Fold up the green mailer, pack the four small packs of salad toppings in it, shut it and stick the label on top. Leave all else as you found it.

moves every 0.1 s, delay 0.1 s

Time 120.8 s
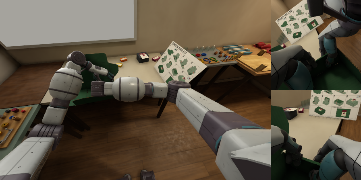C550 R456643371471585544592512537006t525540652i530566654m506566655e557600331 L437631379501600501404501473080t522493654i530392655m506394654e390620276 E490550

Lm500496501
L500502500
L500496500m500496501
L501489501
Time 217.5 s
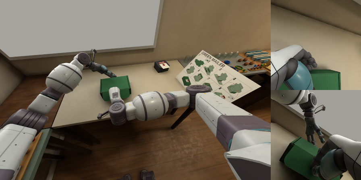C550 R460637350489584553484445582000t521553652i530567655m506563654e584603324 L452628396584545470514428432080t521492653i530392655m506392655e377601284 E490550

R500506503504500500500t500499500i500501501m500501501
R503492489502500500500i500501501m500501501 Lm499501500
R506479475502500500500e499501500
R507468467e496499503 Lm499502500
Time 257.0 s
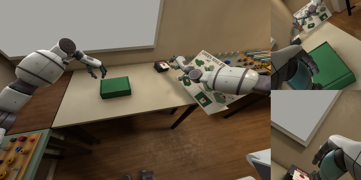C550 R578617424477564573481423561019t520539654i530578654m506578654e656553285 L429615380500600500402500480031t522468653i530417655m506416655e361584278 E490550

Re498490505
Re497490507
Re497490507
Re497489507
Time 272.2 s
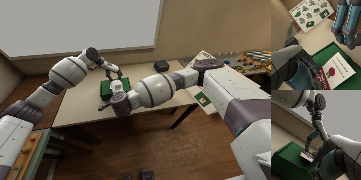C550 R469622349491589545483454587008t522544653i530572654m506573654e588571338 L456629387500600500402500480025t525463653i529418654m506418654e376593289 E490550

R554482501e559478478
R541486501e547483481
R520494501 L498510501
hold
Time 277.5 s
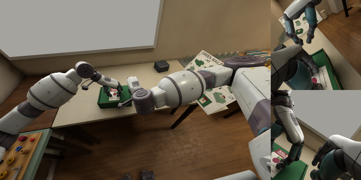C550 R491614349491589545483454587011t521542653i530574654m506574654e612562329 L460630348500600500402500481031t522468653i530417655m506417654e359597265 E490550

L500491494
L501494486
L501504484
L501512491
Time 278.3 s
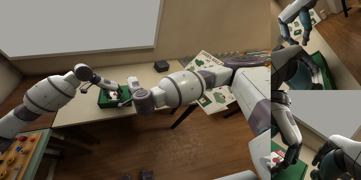C550 R491614348491589545483454587011t521542653i530574654m506574654e612562329 L461630342500600500402500481030t521468653i530417655m506417654e357597262 E490550

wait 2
R516489521t500496500i500504500m499504500 L499487501t500504500i500496500m500495501
R534477540t500492500i500508500m499508500e546472475 L495469502t500509500i500491500m500491501
R549470543498503503500t500490500i500510500m500511500e556467464 L482456506t500511500i500489500m500489500
R556472534496507506500t500489500i500511500m500511500e555472459 L466460508t500510500i500490500m500490500
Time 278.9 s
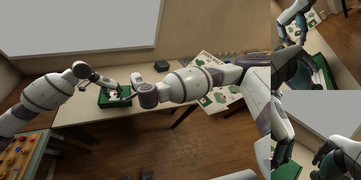C550 R498610356492589545483454587019t521538653i530578654m506578654e621557324 L460624342500600500402500480039t521471653i530412655m506412655e357595263 E490550

R561475524494511509500t500490500i500509500m500509500e553478453 L450465512t500507500i500493500
R563477516493514511500t500494500e550483448 L441470514i500497500m500497500
R565479511493516511500e546485446 L437472516
R567481509492517511500e542484445 L442474515
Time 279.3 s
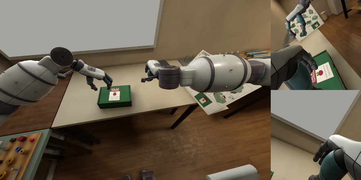C550 R522599367487591539502461592043t521526653i530590654m506590654e644547305 L441608347501600500402501481059t521482653i530402655m506402655e350585260 E490550

R568482508492517512500e536486444 L464485509
R568481508492517512500 L488495503
R568480508492517512500
R568480508492516512500
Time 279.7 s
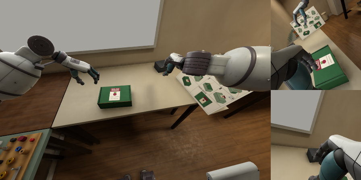C550 R551591371479592532530475592044t521526653i530590654m506591654e660541280 L425601351501600500402501481060t521482653i530402655m506402655e346580257 E490550

R567481508492516511500
R567481507492517511500
R567481507492517512500
R568481508492517512500
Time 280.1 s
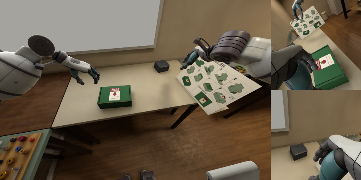C550 R579583374470591527555493583044t521526653i530590654m506591654e668539259 L425601351500600500402500481060t521482653i530402655m506402655e346580257 E490550

R568481508492517511500
R567482507491516511500
R567482507492516511500e503502486
R568481507492517511500e502503492
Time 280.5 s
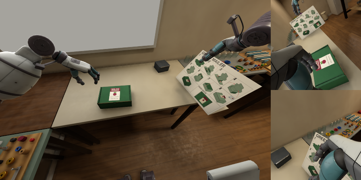C550 R607574377460588524572515567044t521526653i530590654m506591654e670537247 L425601351500600500402500481060t521482653i530402655m506402655e346580257 E490550

R567481507492517511500e501502497
R568481507492517512500
R568488507491517511500 L500502500
R565494507492516511500
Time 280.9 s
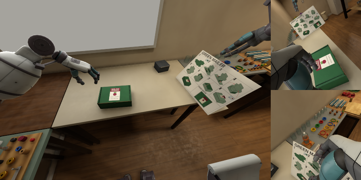C550 R636566380450583525582536545044t521525653i530590654m506591654e671538245 L425602351500600500402500481060t521482653i530402655m506402655e346580257 E490550

R549517506494512508500
R531539504496508504500
R514533502498504501500
R504513500
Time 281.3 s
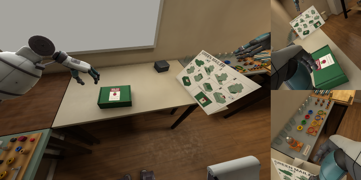C550 R657572382444578526582550526044t521525653i530590654m506591654e670538246 L425602351500600500402500481060t521482653i530402655m506402655e346580257 E490550

hold
hold
R499501500
hold
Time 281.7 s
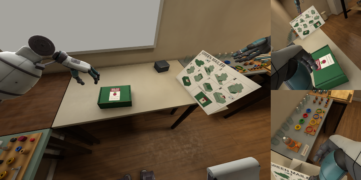C550 R658575382444579527583550525045t521525653i530590654m506591654e671538246 L425602352500600500402500481060t521482653i530402655m506402655e346580257 E490550

R500501500
R500500499
hold
hold
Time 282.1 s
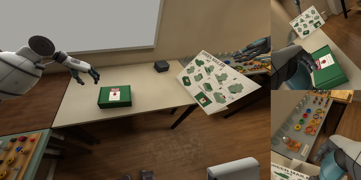C550 R658576382444579527583550525045t521525653i530590654m506591654e671538245 L425602351500600500402500481060t521482653i530402655m506402655e346580257 E490550

hold
hold
R493510497t500504500i500498500m500497500
R486520493t500505500i500497500m500496500
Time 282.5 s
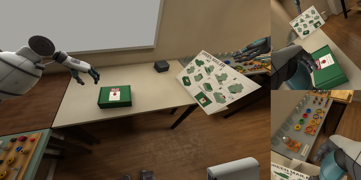C550 R658576382444579527583550525044t521526653i530590654m506590654e671538245 L425602351500600500402500481060t521482653i530402655m506402655e346580257 E490550

R483524492t500505500m500496500
R485522492500501500500t500504500i500497500m500496500e502504490
R487519494i500497500m500496500
R490516496
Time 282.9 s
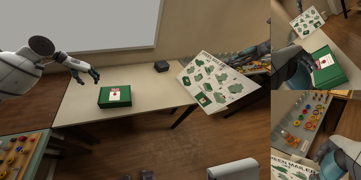C550 R651585379445579527583550524034t522532653i530586654m506585654e671538242 L425602351500600500402500481060t521482653i530402655m506402655e346580257 E490550

R492513498i500501500m500501500
R494511498t500506499i500498500m500499500
R497506499t500501500i500499500m500500501
Rt500503500m500499500
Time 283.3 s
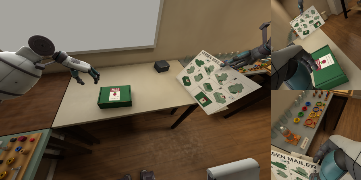C550 R648591377445579527583550524029t522535653i530585654m506583654e671539241 L425602351500600500402500481060t521482653i530402655m506402655e346580257 E490550

R500500500t501508498i500495499m500496499
Rt500498501i500499501m500500499
Rt499495501i500500501m500501500
Rt499494501
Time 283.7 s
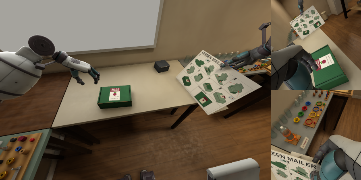C550 R648591377445579527583550524025t522537653i530582654m506582654e671539241 L425602351500600500402500481060t521482653i530402655m506402655e346580257 E490550

hold
R500499500
hold
hold
hold
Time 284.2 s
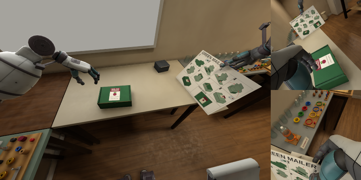C550 R648591377445579527583550524030t521533653i530583655m506583654e671539241 L425602351500600500402500481060t521482653i530402655m506402655e346580257 E490550

Rt500504500i500496500m500497500
Rt500506500i500494500m500496500
Ri500494500m500496500
Rt500505500i500494500m500496500
Rt500504500i500494500m500496500
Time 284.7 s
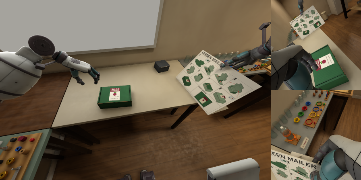C550 R648591377445579527583550524019t521538653i530577655m506579654e671539241 L425602351500600500402500481060t521482653i530402655m506402655e346580257 E490550

Rt500504500i500494500m500496500
Rt500504500i500494500m500496500
Rt500504500i500499499m500496500
Rt500504500m500496500
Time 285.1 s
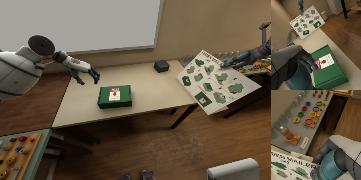C550 R648591377445579527583550524008t522543653i530570655m506574654e671539241 L425602351500600500402500481060t521482653i530402655m506402655e346580257 E490550

Rt500505500m500496500
Rt500505500m500495500
Rt500505500i500501500m500501500
Rt500503498i500498499m500499499
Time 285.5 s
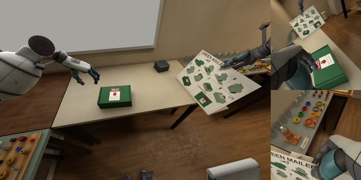C550 R648591377445579527583550524002t522548654i530572654m506570655e671539241 L425602351500600500402500481060t521482653i530402655m506402655e346580257 E490550

Rt501511496i500492498m500496498
Rt502518492i499487495m501491496
Rt502519492i499487495m501491496
R500495499t502519492
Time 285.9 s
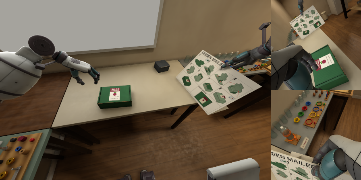C550 R648591377445579527583550524000t522551652i529569653m506570654e671539241 L425602351500600500402500481060t521482653i530402655m506402655e346580257 E490550

R500488499
R500483500
R500481500
R500481500
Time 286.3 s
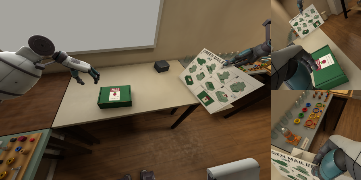C550 R648586377445579527583550524000t522551652i529569653m506570654e671539241 L425601351500600500402500481060t521482653i530402655m506402655e346580257 E490550

R500481500
R500485500
hold
R500498500
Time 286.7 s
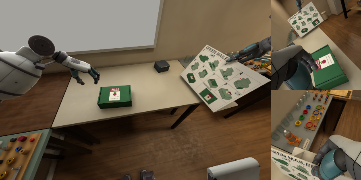C550 R648579377445579527583550524000t522551652i529569653m506570654e671538241 L425602351500600500402500481060t521482653i530402655m506402655e346580257 E490550

hold
hold
R494499501500496501500
R488499502500492501500
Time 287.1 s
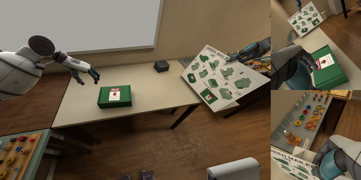C550 R648579377445579527583550525000t522551652i529569653m506570654e671538241 L425602351500600500402500481060t521482653i530402655m506402655e346580257 E490550

R482500504499489501500
R478500505499486501500
R474500506498484502500
R471499507498482502500
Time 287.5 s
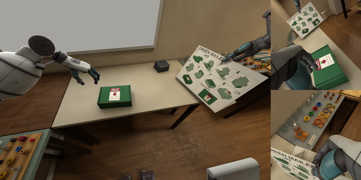C550 R639579379440578516577551539000t522551652i529569653m506570654e671538245 L425602351500600500402500481060t521482653i530402655m506402655e346580257 E490550

R468499507498480502500
R466500507498479502500
R465500508498478502500
R464500509498478502500
